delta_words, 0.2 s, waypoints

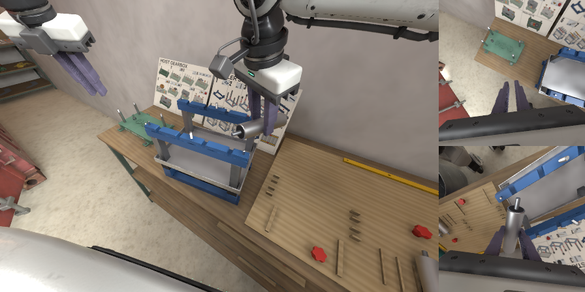R 111 231 307, 23 96 18, -47 -5 88, 39. L -347 182 404, -7 96 28, 100 7 4, 16. Base. Head 15 45. Camera 528, 0 71 70, 100 0 0

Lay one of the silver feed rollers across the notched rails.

R left 87 up 5 away 37 ccw 26 tipright 3 close 10 L right 0 tipaway 0 B500500500 E498500
